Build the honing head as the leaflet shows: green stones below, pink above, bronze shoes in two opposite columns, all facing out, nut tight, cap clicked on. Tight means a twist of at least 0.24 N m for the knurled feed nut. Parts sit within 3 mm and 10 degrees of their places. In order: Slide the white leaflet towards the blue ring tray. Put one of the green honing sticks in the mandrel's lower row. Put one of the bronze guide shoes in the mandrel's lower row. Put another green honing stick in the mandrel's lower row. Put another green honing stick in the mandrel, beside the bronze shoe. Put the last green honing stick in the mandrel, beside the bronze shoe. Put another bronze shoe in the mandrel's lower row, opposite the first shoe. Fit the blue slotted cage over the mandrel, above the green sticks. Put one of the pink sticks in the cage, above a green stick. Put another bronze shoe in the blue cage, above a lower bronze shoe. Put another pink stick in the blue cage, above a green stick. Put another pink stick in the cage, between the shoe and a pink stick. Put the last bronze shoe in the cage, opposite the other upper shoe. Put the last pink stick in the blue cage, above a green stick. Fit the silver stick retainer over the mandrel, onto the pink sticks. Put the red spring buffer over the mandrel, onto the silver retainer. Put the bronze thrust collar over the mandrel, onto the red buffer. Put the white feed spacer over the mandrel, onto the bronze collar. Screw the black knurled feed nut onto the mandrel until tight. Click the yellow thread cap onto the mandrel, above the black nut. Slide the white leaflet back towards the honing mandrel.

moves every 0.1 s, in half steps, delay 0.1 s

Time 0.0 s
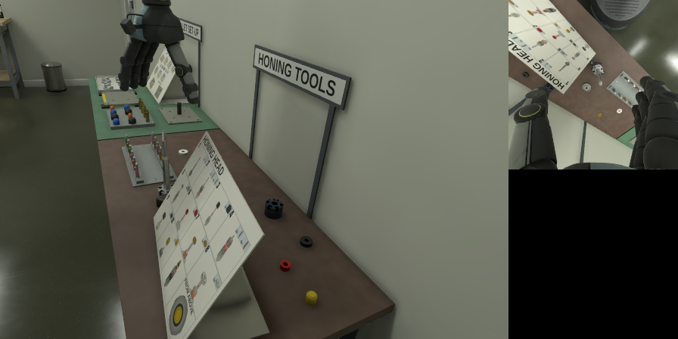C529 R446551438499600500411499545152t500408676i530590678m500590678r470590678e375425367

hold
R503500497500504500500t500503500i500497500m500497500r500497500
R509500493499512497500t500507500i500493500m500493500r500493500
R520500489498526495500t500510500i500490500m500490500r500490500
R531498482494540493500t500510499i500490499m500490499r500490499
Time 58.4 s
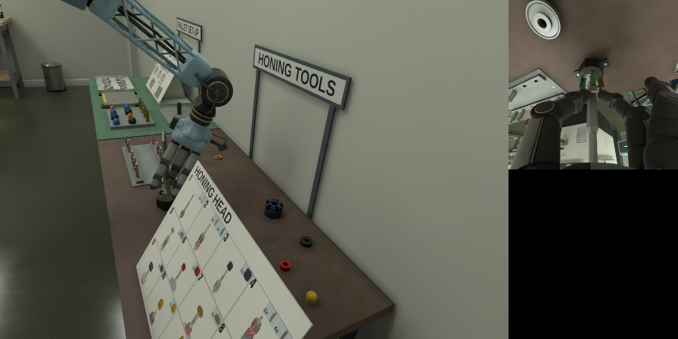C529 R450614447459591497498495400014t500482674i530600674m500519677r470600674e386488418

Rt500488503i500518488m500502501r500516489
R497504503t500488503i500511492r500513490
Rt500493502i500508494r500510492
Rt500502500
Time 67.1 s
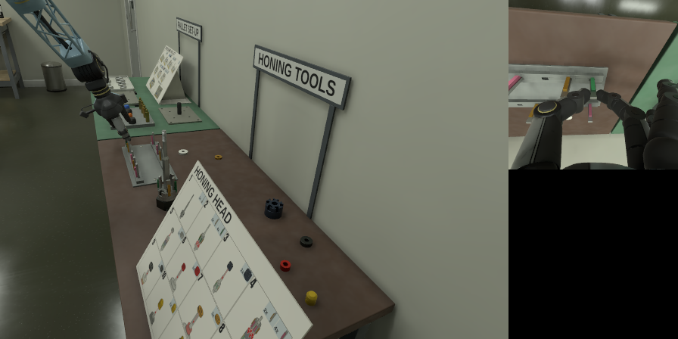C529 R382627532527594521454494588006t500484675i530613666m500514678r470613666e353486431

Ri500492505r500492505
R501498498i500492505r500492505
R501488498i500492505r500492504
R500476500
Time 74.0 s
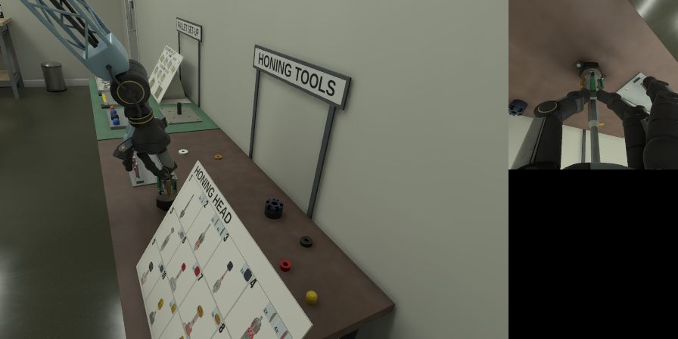C529 R440612441509595528415493552006t500484676i530594676m500514678r470594677e374460373

R502510505
R501508503
hold
R500504500
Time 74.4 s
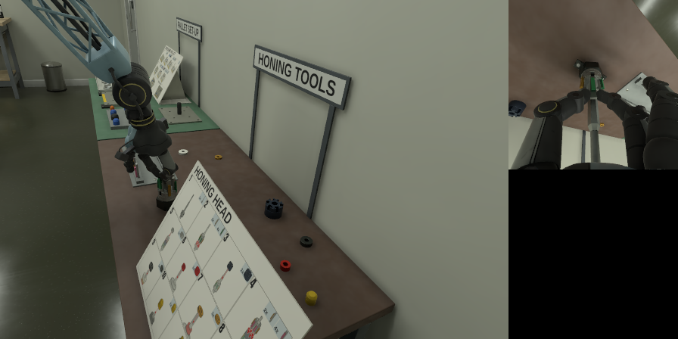C529 R440614442509596528415493552006t500484675i530594676m500514678r470594677e375461374

hold
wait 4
Rt500508497m500487495
R500506500t500503499m500496499
R500508500t500499500m500501500
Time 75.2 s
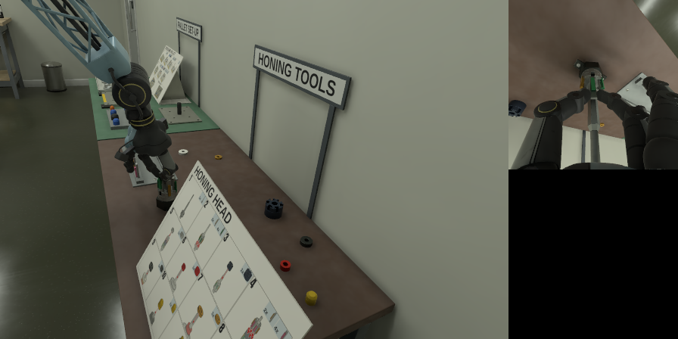C529 R440614442510595528415493552007t500485675i530594676m500514678r470594677e375461374

hold
Rt500498500
Rt500497501m500499499
Rt500494501m500501499
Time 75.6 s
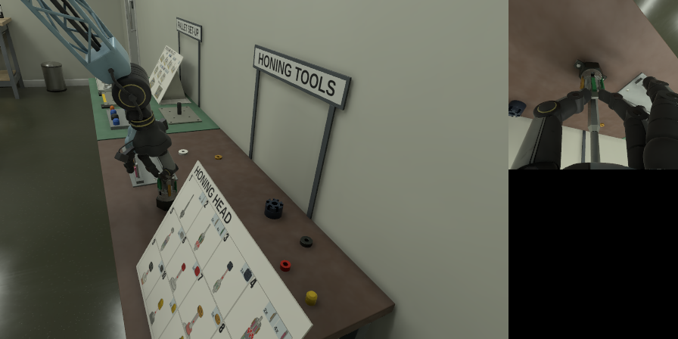C529 R440614442510595528415494552009t500485674i530594676m500518679r470594677e375461374

Rt500490501i500510495m500505499r500510495
Rt500488502i500517491m500505500r500517491
Rt500487502i500517491m500504500r500521487
Rt500487503i500516489m500501500r500519487
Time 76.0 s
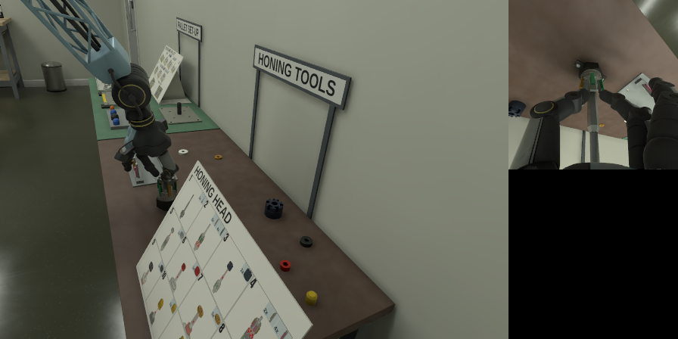C529 R440614442510595528415493552017t500481674i530606670m500522678r470606671e375461374

Rt500491502i500514489r500513490
R500500500t500500501i500511491r500509493
R498496499t500504500
R498486499i500504497
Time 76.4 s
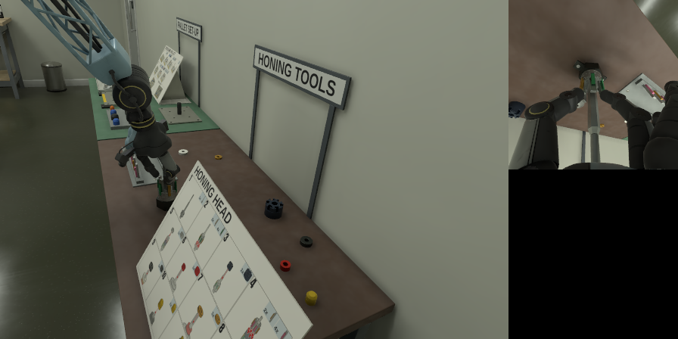C529 R440615442509596528415493552027t500472676i530622659m500522678r470623659e376461374

R495476496500502500500r500501499
R483472495503504499500r500501499
R468476498503508499500
R452494513503516497500
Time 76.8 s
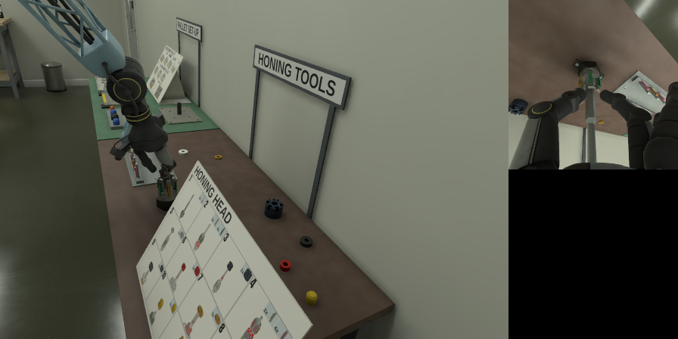C529 R439611441510595529415493553024t500475676i530625657m500522678r470624658e372459372

R440512532506522496500
R446520538506520496500
R460514540504516495500
R469512539503514497500e485504526
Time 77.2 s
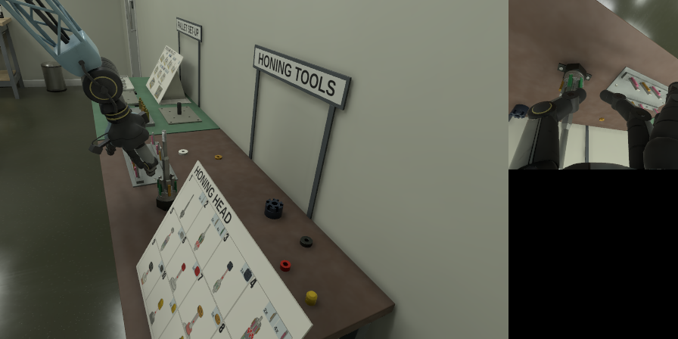C529 R427612448518594530424493565024t500475676i530625657m500522678r470625657e364457374

R466514540503514497500e487504527
R469512539503514497500e482506534
R470510542503512497500e476506538
R474508543502510496500e473508541
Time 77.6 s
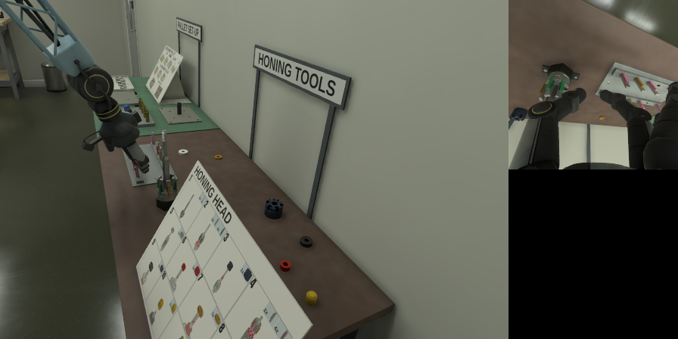C529 R420615456523593530432493573024t500475676i530625657m500522678r470625657e361458381

R476506544502510496500e470508542
R476506544502510496500e466508542
R476506542503512497500
R477506547503512497500
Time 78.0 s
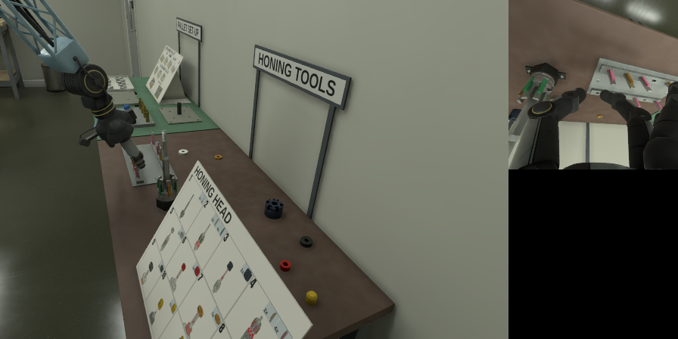C529 R415616466527592529437494578024t500475676i530625657m500522678r470625657e354460390

R474508548502512496500e457516547
R473508550502512496500e457516547
R474506552502512496500e452518549
R470510559502514494500e445524555
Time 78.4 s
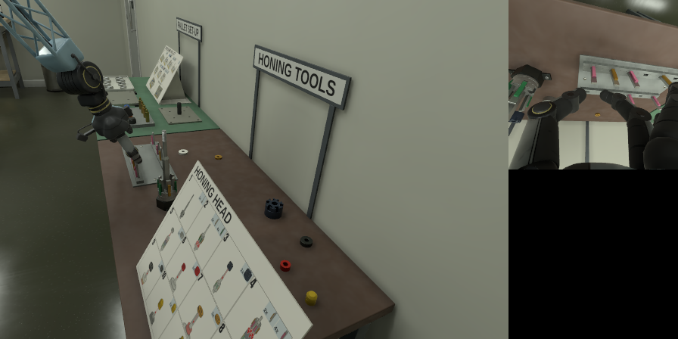C529 R410618475531591528444494583024t500475676i530625657m500522678r470625657e345463400

R467516560502514494500e447530556
R476518542502510496500
R489516521501506498500
R496508509
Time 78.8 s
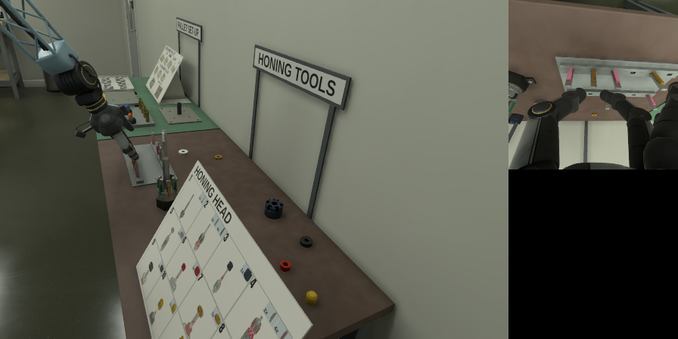C529 R404621487537590525453495588024t500475676i530625657m500522678r470625657e336469411

hold
hold
R501502498
hold
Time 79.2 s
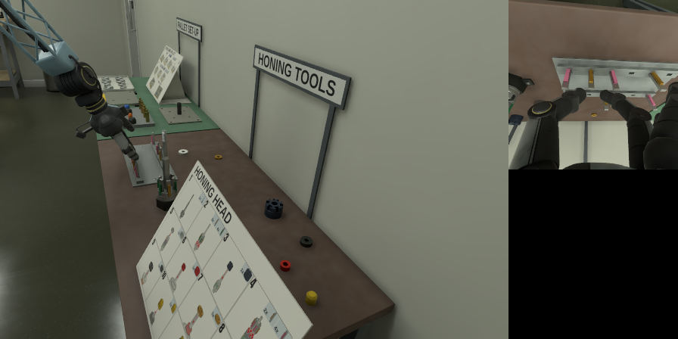C529 R404622487537589525453494588024t500475676i530625657m500522678r470625657e334470412

hold
hold
R501508498
R502516496t500502500m500499500
R502520496t500506500m500496500
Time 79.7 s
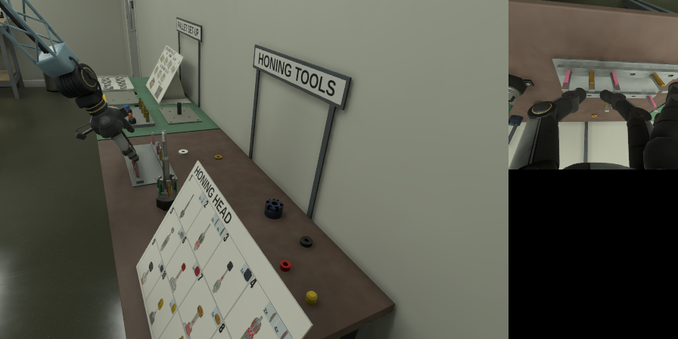C529 R404623487537589525453495588024t500475676i530625657m500522678r470625657e334470413

R501518498503500499500
R501514498t500506500m500496500
R500508500500500500500t500506500m500496500
Rt500506500m500496500
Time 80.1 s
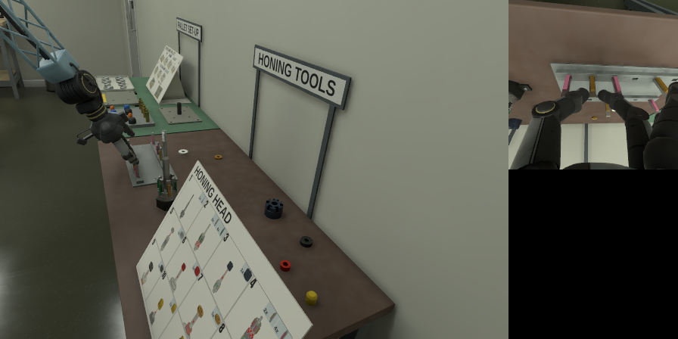C529 R404626487538589526453494588015t500481676i530625657m500519678r470625657e334472416

Rt500506500m500496500
R500500500t500502499m500498499
Rt500505497i500496504m500491496r500496503
R500498500t500509495i500493506m500484493r500493506
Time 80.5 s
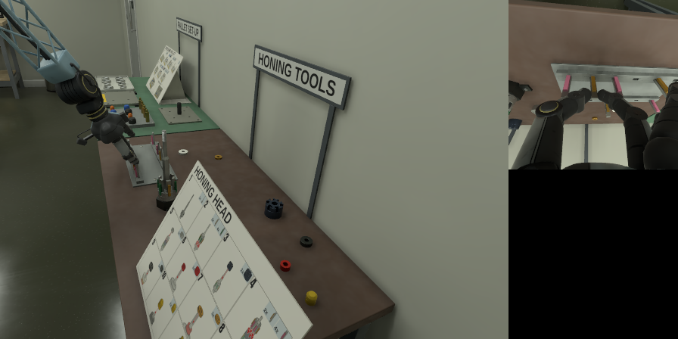C529 R404627487537589526453494588009t500485676i530625657m500517678r470625657e334472416

R500488500t500511495i500493506m500482493r500493506
R500476500i500492506r500492506
R501466498i500492506r500492506
R503462499500504500500i500492506r500492506
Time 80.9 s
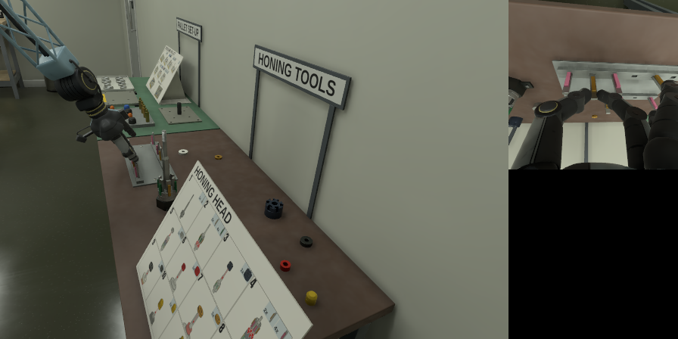C529 R404624487537589526453494588006t500485675i530617663m500515677r470617663e334471414

R516468498498516504500i500492505r500492505
R532478496497530507500i500492505r500492505
R554488490497548512500i500492505r500492505
R566492482497564512500i500492505r500492505
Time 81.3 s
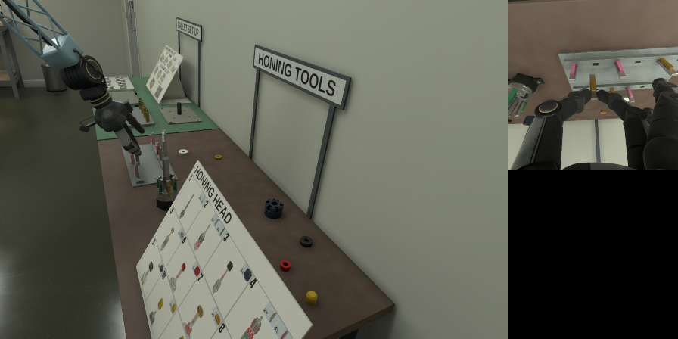C529 R409617486538591519468494595006t500485675i530606671m500515677r470606671e336469411

R572492467497574512500
R572490451501580509500
R569484437500582504500
R561478430498582499500
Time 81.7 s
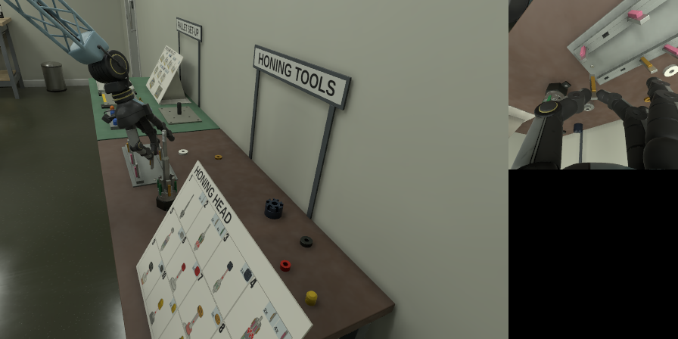C529 R424616477534594497525493596006t500485675i530600675m500515677r470599675e339473417

R555474428496580494500
R550474430495576491500
R543484438492564493500
R536492450491550494500
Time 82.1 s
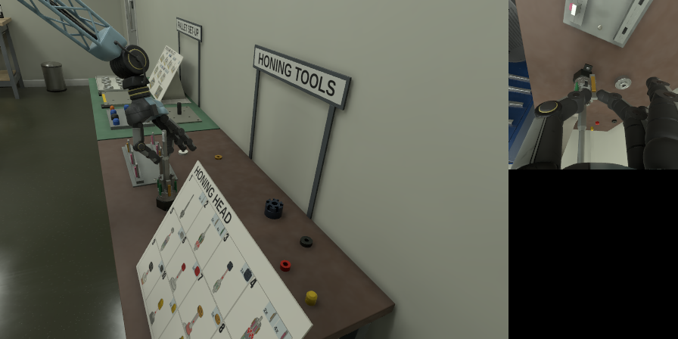C529 R436610461529593476575493566006t500485675i530599675m500515677r470599675e339478423

R523504464493532495500
R516510476494516498500
R507508488498506499500
hold
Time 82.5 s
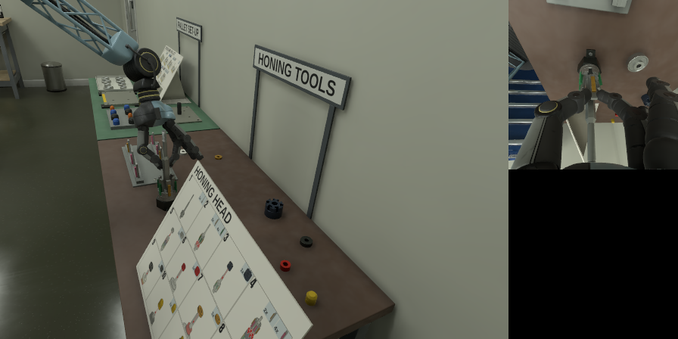C529 R440611454525591467587494549006t500485675i530599675m500515677r470599675e340483429

hold
R499500502498500499500
R500500500
hold
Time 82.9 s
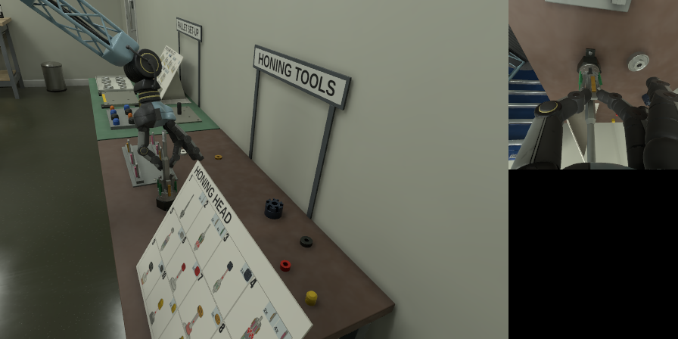C529 R440611454525591466587494549006t500485675i530599675m500515677r470599675e341483429

hold
hold
hold
R496504498502500501500
R493508495503502499500
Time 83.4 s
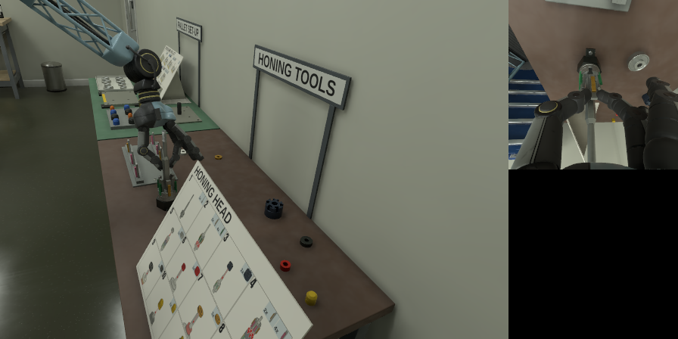C529 R440611454526591466587494549006t500485675i530599675m500515677r470599675e340483429

R493506495
R497504497
R504506495
R506510491
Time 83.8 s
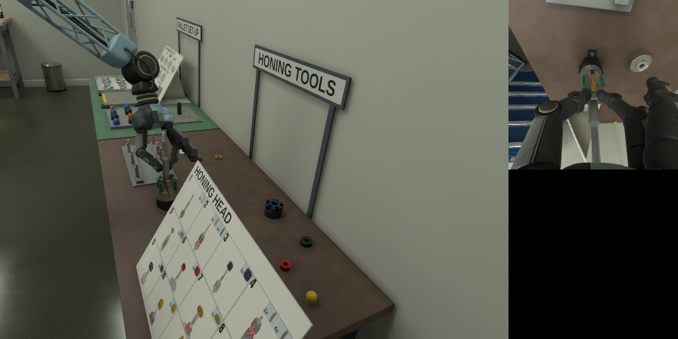C529 R440613453526591467587493548006t500485675i530599675m500515677r470599675e340483429

R502510494
R500504500
R499502502
hold
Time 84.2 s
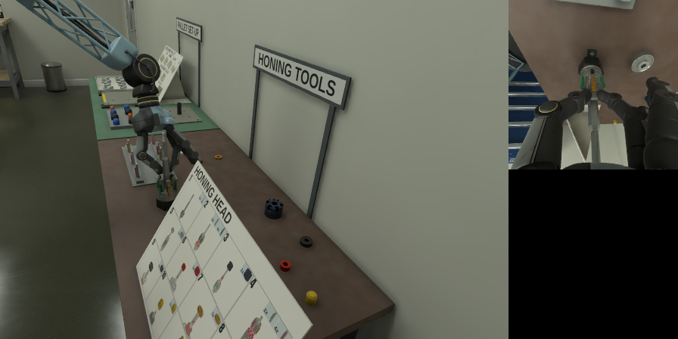C529 R440614452526591467587493548006t500486675i530599675m500515678r470599675e341483430

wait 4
R500502500t500507497m500487495
R500504500t500502499m500495498
Rt500499500m500501500
hold
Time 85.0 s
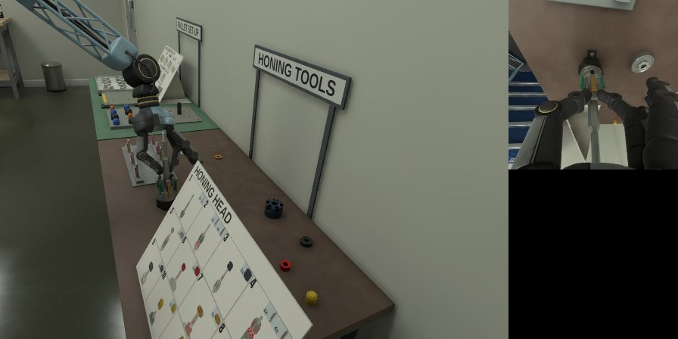C529 R440615452526591467587493548007t500486675i530599675m500516678r470599675e341484430

R501504498t500498500
Rm500500499
Rt500495501m500502500
Rt500490501i500508495m500505499r500508495
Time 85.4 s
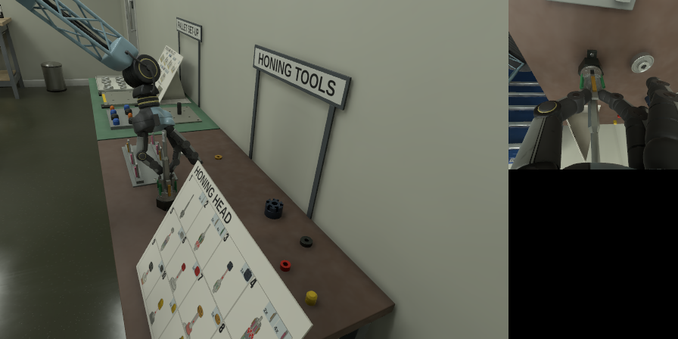C529 R440615452526591467587493548010t500485674i530599675m500518678r470599675e341484430

Rt500487502i500514491m500505500r500514491
Rt500486502i500518487m500503500r500515490
Rt500487503i500515490m500500501r500515489
Rt500488503i500512491r500513490
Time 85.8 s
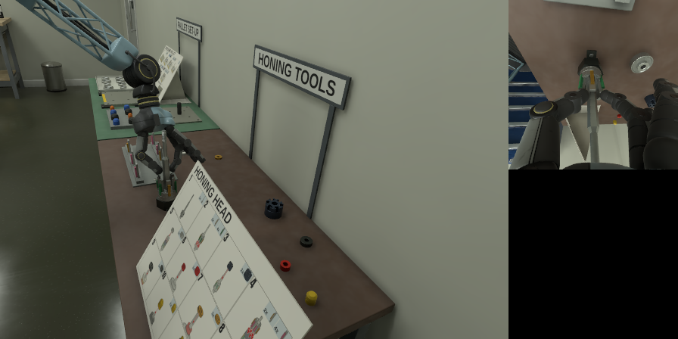C529 R440615453526591467587493548020t500480674i530611667m500523678r470610668e341484430

Rt500496501i500508494m500499500r500510492
Rt500503500
R500496500
R499486502t500504499i500501499
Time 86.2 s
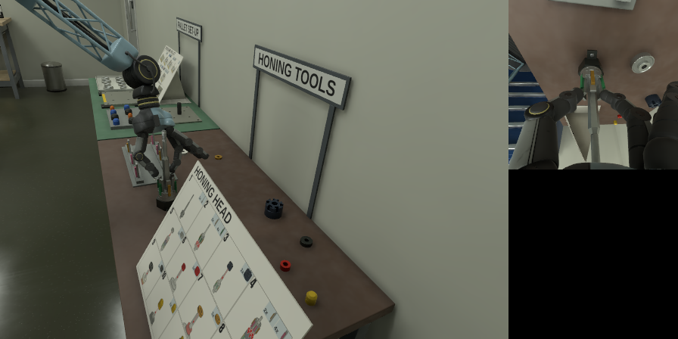C529 R440615452526591467587493548027t500471676i530624658m500522678r470623658e341484430

R499474502502498501500t500500499m500503500r500501499
R503456497504490502500t500495500m500506500
R513442490505480504500t500491500m500510500
R527436476508468507500t500489500m500511500e513446430
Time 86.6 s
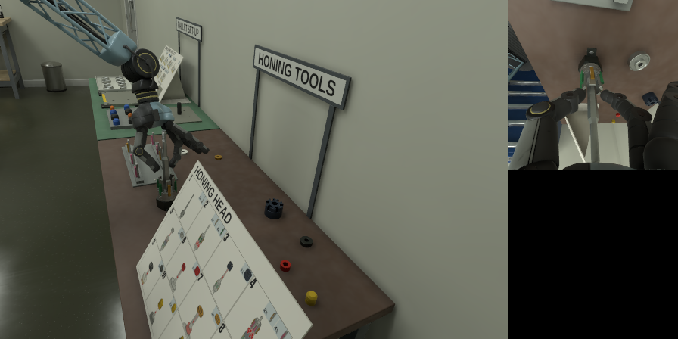C529 R440610452526591469586493551028t500473676i530623658m500524678r470624657e340480426

R540438460511460511500t500488500i500502498m500512500e527440412
R550444456511454511500t500488500m500512500
R560448460507452509500t500490500m500509500
R561452467505454509500t500494500
